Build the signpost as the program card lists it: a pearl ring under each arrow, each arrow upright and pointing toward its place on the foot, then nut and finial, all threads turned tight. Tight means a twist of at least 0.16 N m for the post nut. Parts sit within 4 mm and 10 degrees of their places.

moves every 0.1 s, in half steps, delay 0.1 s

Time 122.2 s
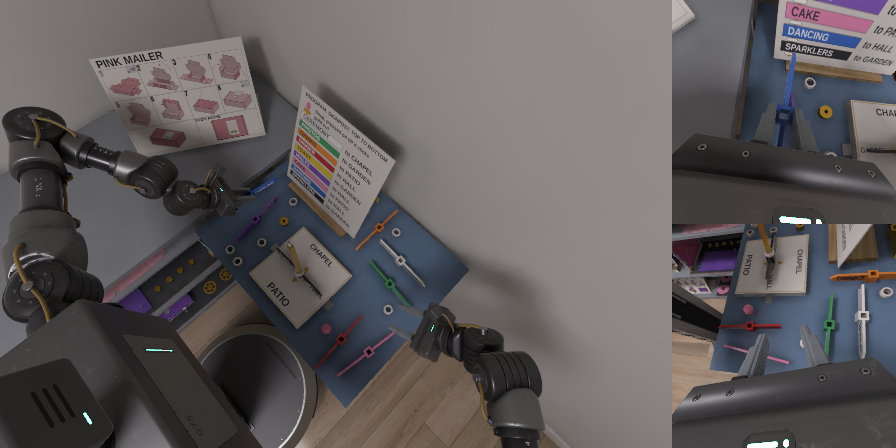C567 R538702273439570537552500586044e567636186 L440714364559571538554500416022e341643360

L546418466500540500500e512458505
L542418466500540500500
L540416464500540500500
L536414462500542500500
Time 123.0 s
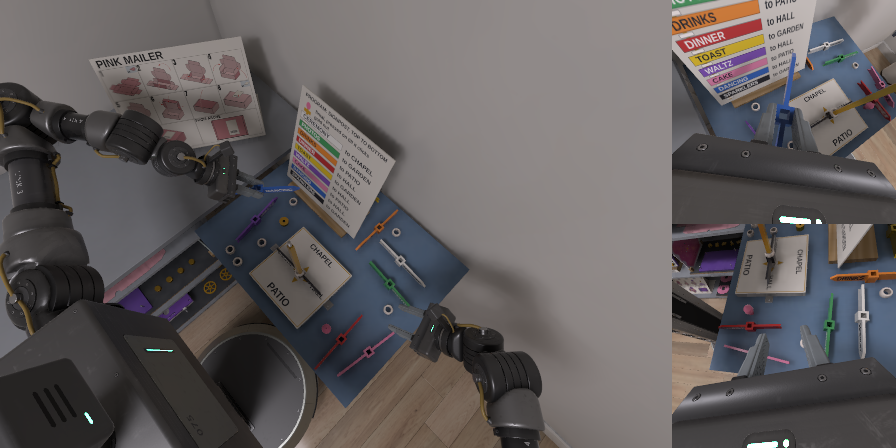C567 R538702273439571537552500586044e567636186 L454680349571571500499501400022e345628362

L520418455498540500500
L517420451498542500500
L513426449500542500500
L511430446500540500500
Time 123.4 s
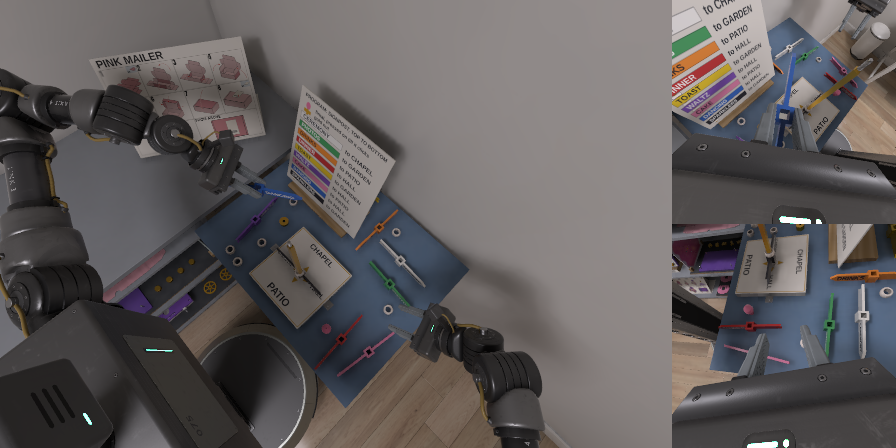C567 R538702273439571537552500586044e567636186 L458664339568571480471500404022e349620362

L511436441500540500500
L514456433500540500500
L518476423500542500500e548470507
L522500417498538500500e558478507
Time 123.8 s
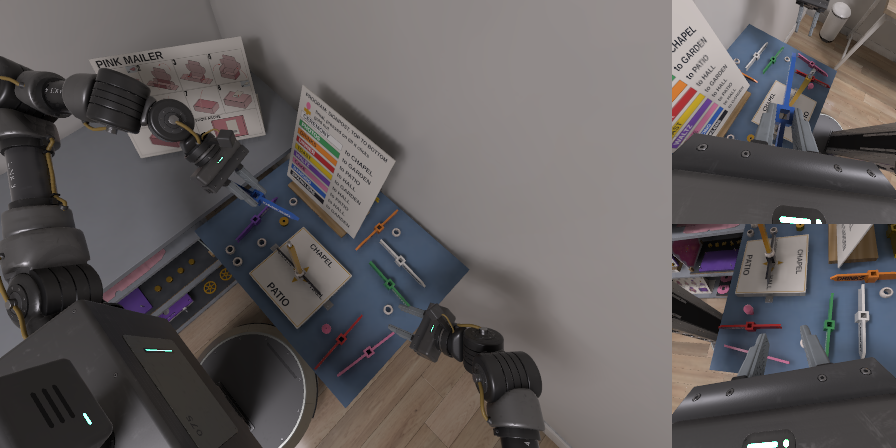C567 R538702273439571537552500586044e567636186 L461654326559571462445501417022e357613363

L524514417498534500500e564486509
L520520431498528500500e556494509
L515514451500520500500
L507508474500510500500
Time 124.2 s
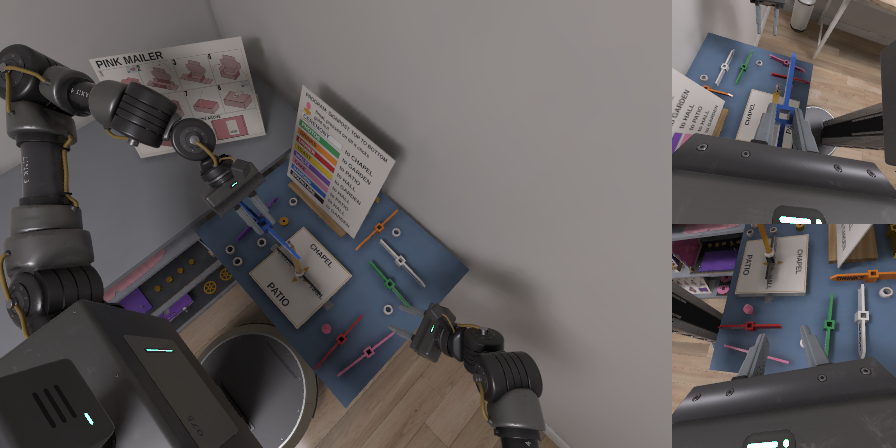C567 R539702273439570537552500586044e567636186 L465657311550571450429500430022e369611365

hold
L498500500
hold
hold
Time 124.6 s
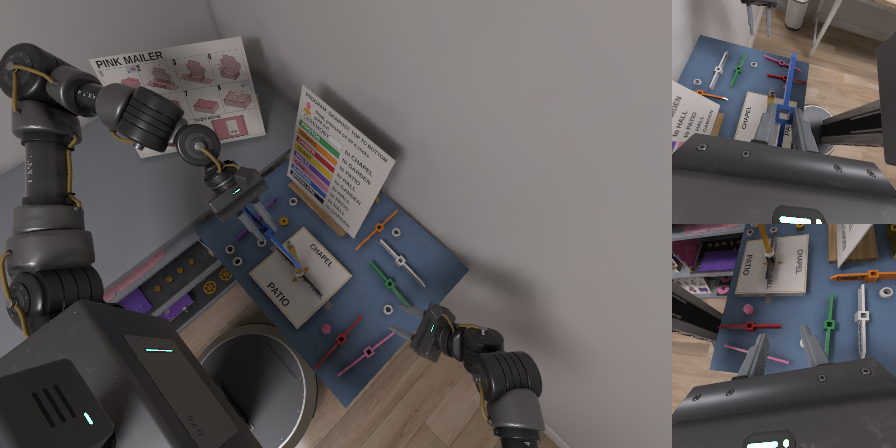C567 R538702273439571537552500586044e567636186 L465657310549571449428500431022e370611365

L518500493
L537500488
L549500483
L549502483
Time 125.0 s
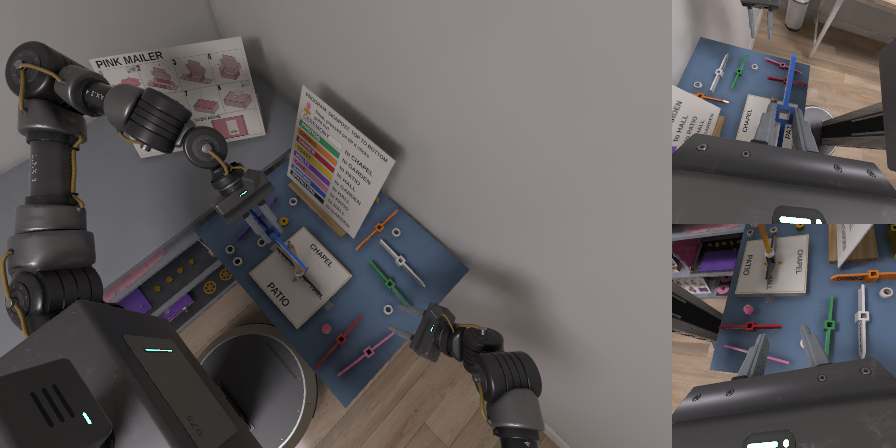C567 R538702273439571537552500586044e567636186 L471657308549571449428500431022e377609365

L537508486
L522514493
L508522496
L500526498
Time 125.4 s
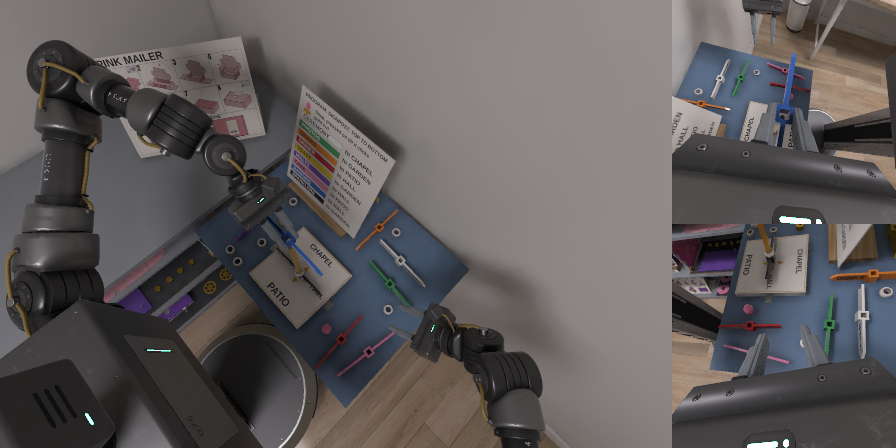C567 R538702273439571537552500586044e567636186 L477660307549571449428500430022e384610365

L498524500
L500520500
L500518500
L500516500
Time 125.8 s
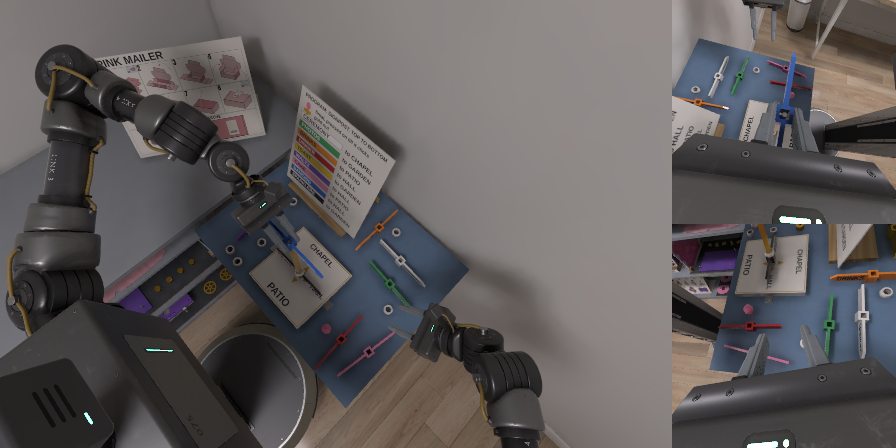C567 R538702273439571537552500586044e567636186 L477665306549571449428500430022e384613366

L500514500
L500514500
L500516500
L500522500
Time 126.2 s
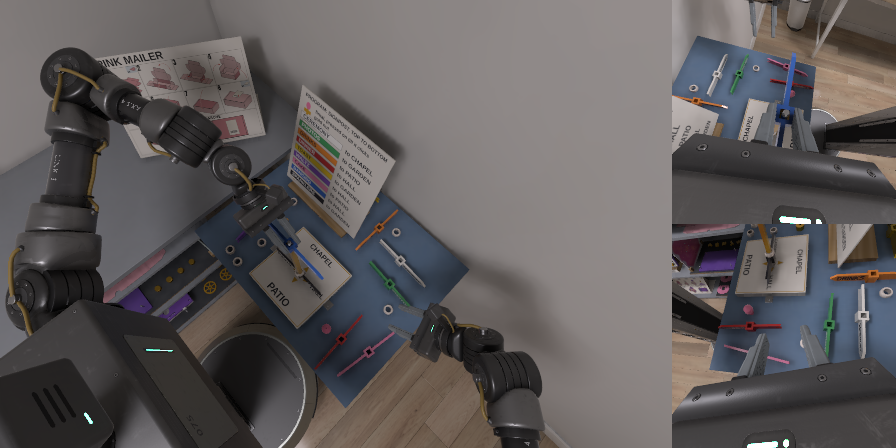C567 R538702273439571537552500586044e567636186 L477668306549571449428500430022e385615367

L500540500e506518504
L500558500e508528506
L500570500e510540509
L500576500e507546510
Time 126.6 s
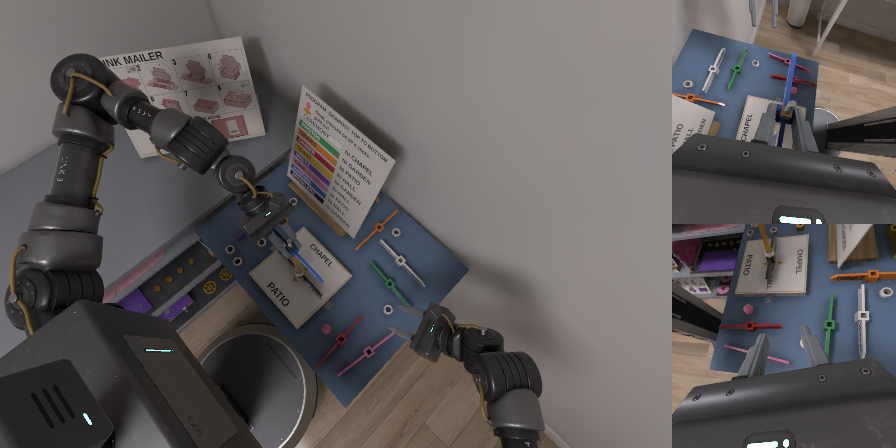C567 R538702273439571537552500586044e567636186 L477679307549571449428500431022e386620368

L500578500e510548509
L500578500e512550507
L500578500e512546505
L500578500
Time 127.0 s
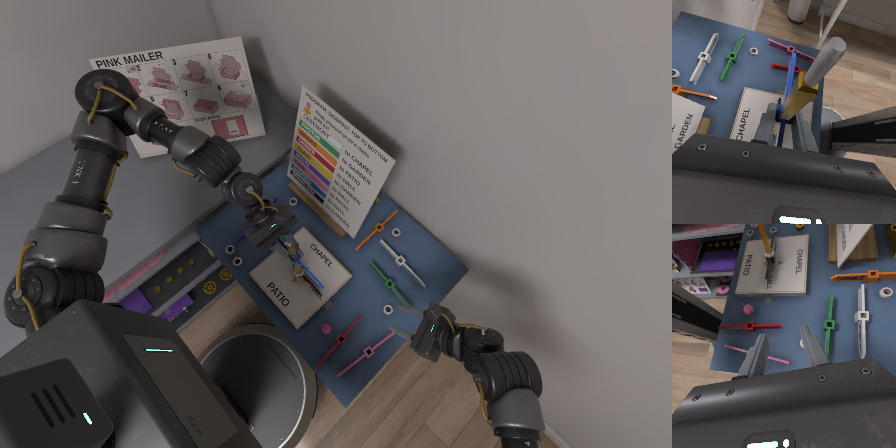C567 R538702273439571537552500586044e567636186 L477695307549571449428500431022e389630369

L500580500
L500578500
L500576500
L500574500
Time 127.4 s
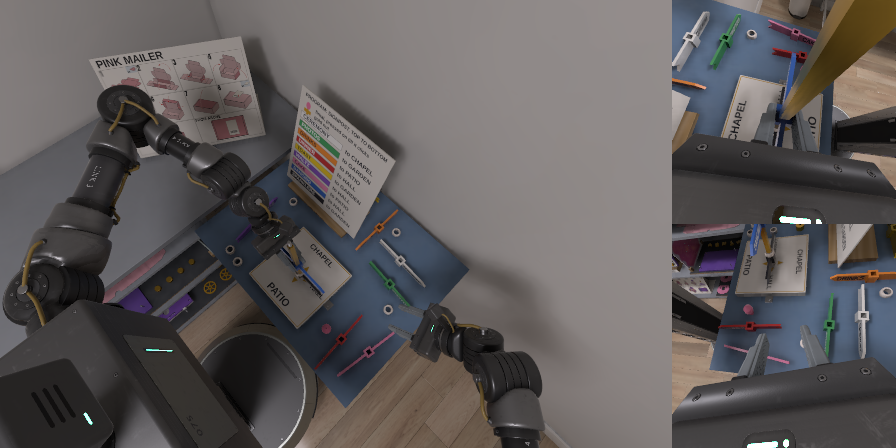C567 R538702273439571537552500586044e567636186 L477711307549571449428500431022e391641369

L500560500
L500546500
L498532500
L500522500e504512498
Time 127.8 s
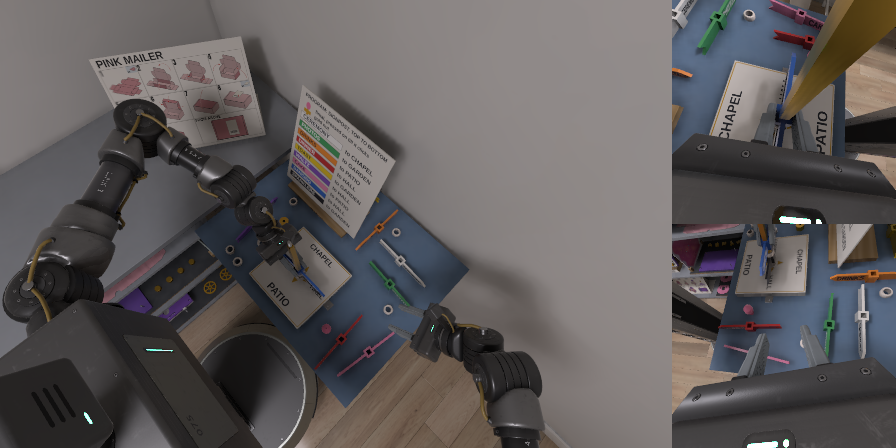C567 R538702273439571537552500586044e567636186 L477721307549571449428500431022e392648369

L500512500e502502500
L500504500500500500517e502498500
hold
hold
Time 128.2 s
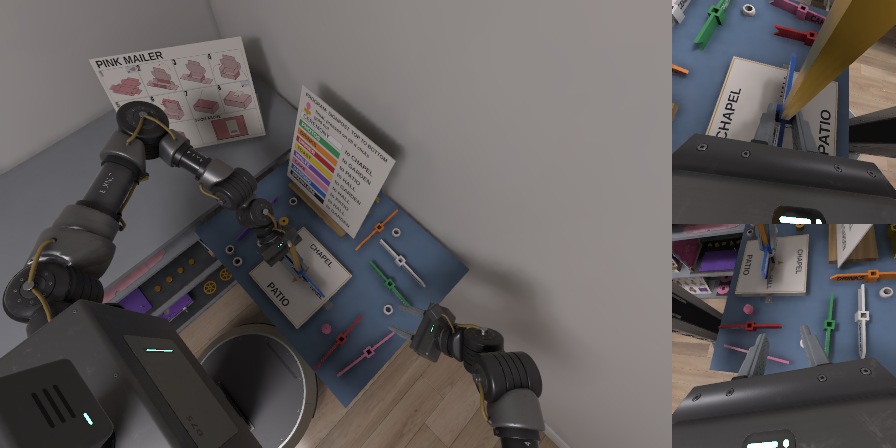C567 R538702273439570537552500586044e567636186 L477723307549571449428500430022e392649369

hold
hold
hold
hold
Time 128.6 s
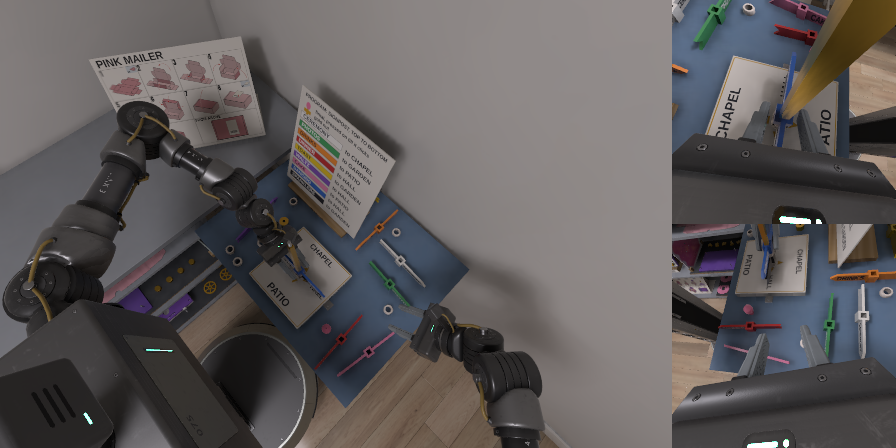C567 R538702273439570537552500586044e567636186 L477723307549571449428500430039e392649369

hold
L490484507
L479472519
L470468528500502498500
L464474532500504500503
